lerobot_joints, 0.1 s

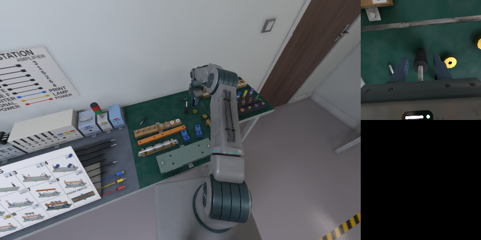R joints 15 66 18 60 -20 56 -99, 727 -73 47, 1 0 -100, -97 -23 -1, 50. Torso joints 566. Base. Head -9 52. Camera -2 139 771, 61 -9 -78, -15 -99 0
{"j1.pos": 14.7, "j2.pos": 66.5, "j3.pos": 17.8, "j4.pos": 59.8, "j5.pos": -19.7, "j6.pos": 56.0, "j7.pos": -99.3, "grip.pos": 45, "t1.pos": 565.9, "forward.pos": 0.0, "left.pos": 0.0, "turn_left.pos": 0.0, "pan.pos": -8.5, "tilt.pos": 51.6}

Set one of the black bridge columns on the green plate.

{"j1.pos": 14.7, "j2.pos": 66.4, "j3.pos": 17.8, "j4.pos": 59.8, "j5.pos": -19.7, "j6.pos": 56.1, "j7.pos": -99.3, "grip.pos": 9, "t1.pos": 565.9, "forward.pos": 0.0, "left.pos": 0.0, "turn_left.pos": 0.0, "pan.pos": -8.4, "tilt.pos": 51.6}
